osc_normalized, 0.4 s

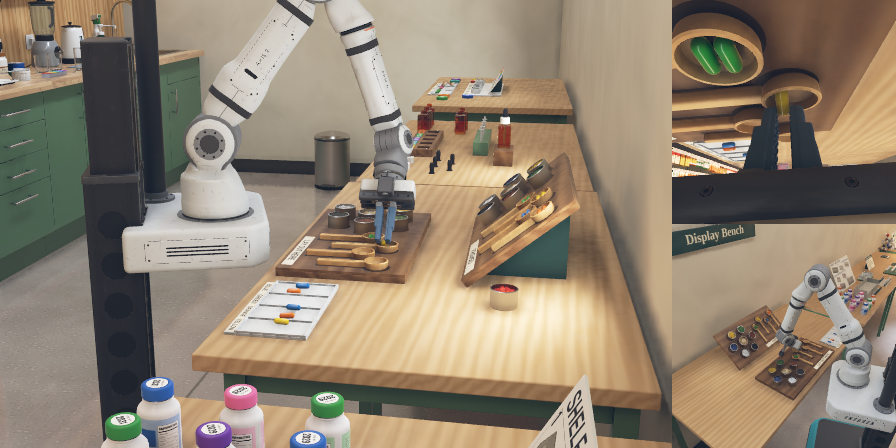R 392 -189 49, -22 -63 -74, 94 -33 1, 9. Base. Camera 58 -1883 541, 13 96 -26, 99 -14 -1

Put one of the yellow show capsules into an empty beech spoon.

[0.000, 0.000, 0.000, 0.000, 0.000, 0.000, 0.74, 0.000, 0.000, 0.000]
